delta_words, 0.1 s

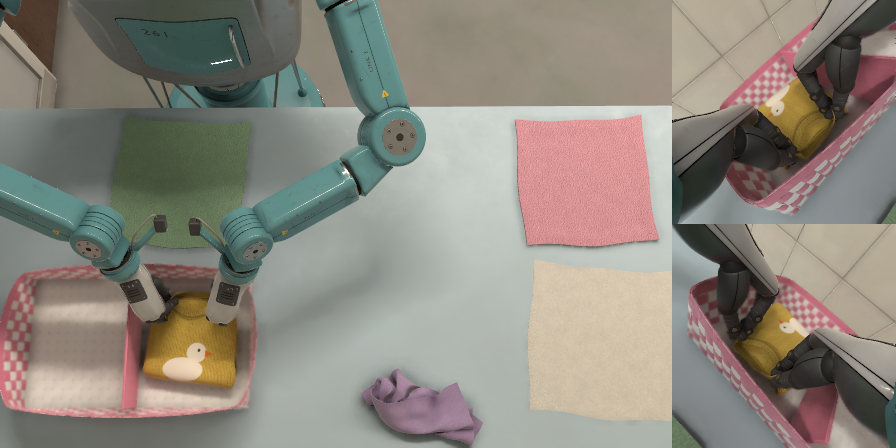R -305 1232 155, 15 98 9, 24 5 -97, 0, tips 15 40 126, 23 51 126, 6 50 126. L -210 1232 151, -16 98 9, 22 -6 97, 0, tips 14 -40 125, 22 -50 125, 5 -50 126. Base. Camera 2042, 0 97 23, 100 0 0

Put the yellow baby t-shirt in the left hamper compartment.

R left 1 open 1t502516493i498493496m499500497 L right 0t502486493i499503498m500500497
